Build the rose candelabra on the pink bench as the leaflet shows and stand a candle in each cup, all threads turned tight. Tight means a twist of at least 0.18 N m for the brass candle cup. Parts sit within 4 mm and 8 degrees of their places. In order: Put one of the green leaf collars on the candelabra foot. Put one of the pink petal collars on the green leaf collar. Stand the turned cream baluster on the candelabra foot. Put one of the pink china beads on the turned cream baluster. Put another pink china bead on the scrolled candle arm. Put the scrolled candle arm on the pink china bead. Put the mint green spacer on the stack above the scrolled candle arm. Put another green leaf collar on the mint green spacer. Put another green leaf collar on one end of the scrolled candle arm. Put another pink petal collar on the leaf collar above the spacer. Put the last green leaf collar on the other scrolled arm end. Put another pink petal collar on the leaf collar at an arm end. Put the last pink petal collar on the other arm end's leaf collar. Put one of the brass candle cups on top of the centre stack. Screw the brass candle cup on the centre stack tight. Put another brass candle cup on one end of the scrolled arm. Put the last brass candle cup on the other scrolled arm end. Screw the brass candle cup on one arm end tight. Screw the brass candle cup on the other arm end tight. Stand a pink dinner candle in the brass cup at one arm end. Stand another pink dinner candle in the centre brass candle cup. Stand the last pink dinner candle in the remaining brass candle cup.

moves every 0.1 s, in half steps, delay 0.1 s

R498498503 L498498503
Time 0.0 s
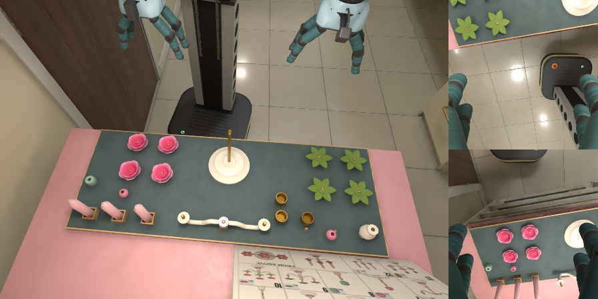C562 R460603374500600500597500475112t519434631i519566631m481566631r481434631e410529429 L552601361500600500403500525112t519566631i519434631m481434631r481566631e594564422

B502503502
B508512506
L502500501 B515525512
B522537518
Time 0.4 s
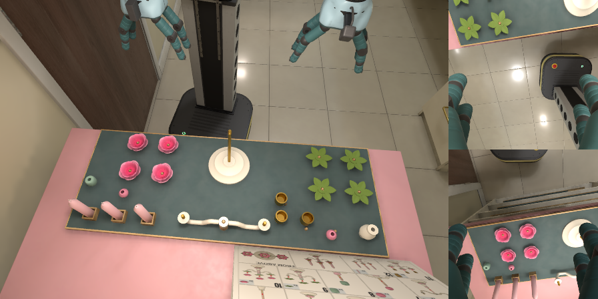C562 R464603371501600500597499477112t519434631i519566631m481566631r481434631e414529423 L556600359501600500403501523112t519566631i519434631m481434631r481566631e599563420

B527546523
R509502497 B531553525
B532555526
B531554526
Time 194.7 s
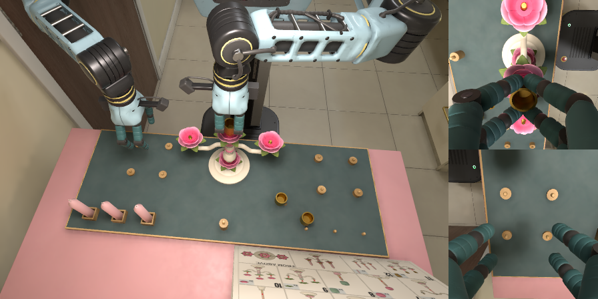C562 R448639339500600500495500400058t519463631i519537631m481537631r481463631e399585398 L503620331500600500528500596000t519508630i519492630m481492630r481507630e575577353

L503500502500646500500m500505498r500495498
L503500502500644500500i500506498m500504498e496500499
L503500502500644500500
L503498502500644500500i500505498
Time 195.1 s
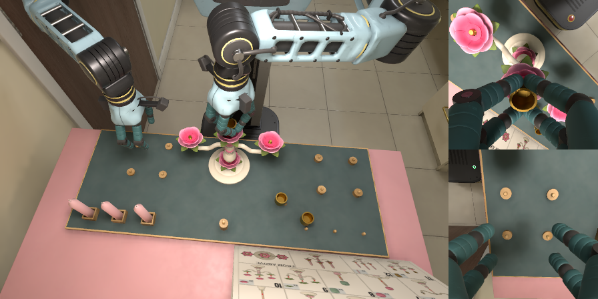C562 R448640339500600500495500400058t519463631i519537631m481537631r481463631e399585398 L503620331500600500590500543000t519508630i519492630m481492630r481507630e576578353

L503500502500644500500
L503500502500644500500i500506498e496498499
L503500502500644500500
L503498502498646499500
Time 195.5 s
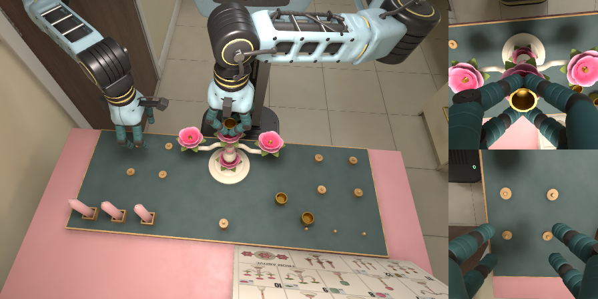C562 R448639339500600500495500400058t519463631i519537631m481537631r481463631e399585398 L503621331500600500588501453000t519508630i519492631m481492630r481507630e576578353

L503500502498646499500i500506497m500505498
L503500502498646499500
L503500502500644500500e496498499
L503498502500644500500
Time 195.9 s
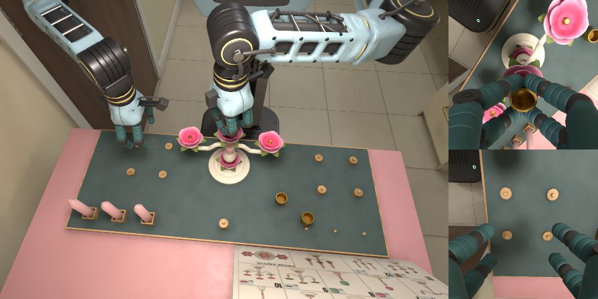C562 R448639339500600500495500400058t519463631i519537631m481537631r481463631e399585398 L503621332500600500524500403000t519508630i519493630m481492630r481507630e575578353

L503498502500644500500
L503500502500644500500t500497499i500507497m500506498r500494497
L503500502500644500500
L503500502500638500500e502498501
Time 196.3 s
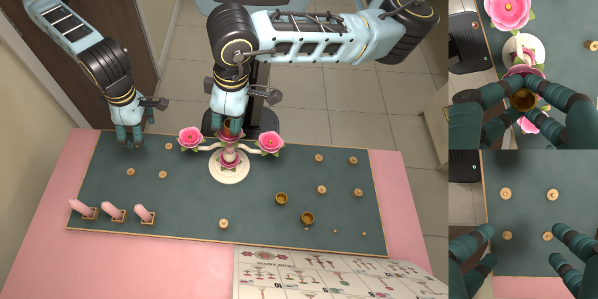C562 R448639339500600500495500400058t519463631i519537631m481537631r481463631e399585398 L503621332500600501454501411000t519508630i519493630m481492630r481507630e575579353

L503498502499598502500
L502498501499554502500
Lt499498499i500506498m500504498r500494498
hold
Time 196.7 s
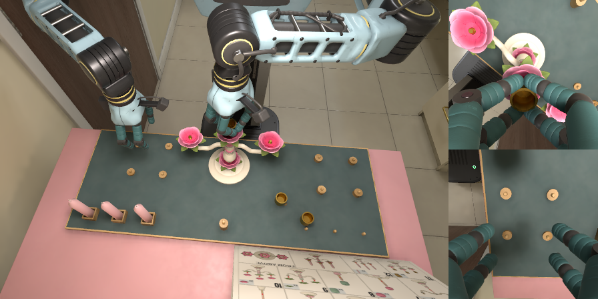C562 R448639339500600500495500400058t519463631i519537631m481537631r481463631e399585398 L503621332500600500420500439000t519508630i519493630m481493630r481508630e575578353

hold
Li500505498r500495498
L503498502500502500500t499499500i500504498m500503499r500496498
L503498502500506500500t499503501i500499500m500499500r500501500
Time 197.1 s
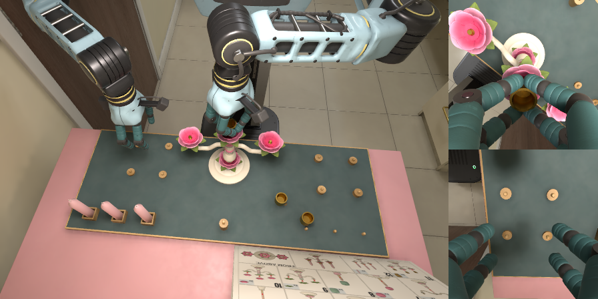C562 R448639339500600500495500400058t519463631i519537631m481537631r481463631e399585398 L503621332500600500420500440000t519508630i519493630m481492630r481508630e575578353

L503498502500510500500t500507501i500493500m500494501r500507500
L502498501500512500500t500507501i500492501m500492501r500508501
L503498502500484500500t500507501i500492501m500492501r500508501
L503498502500436500500t500503501
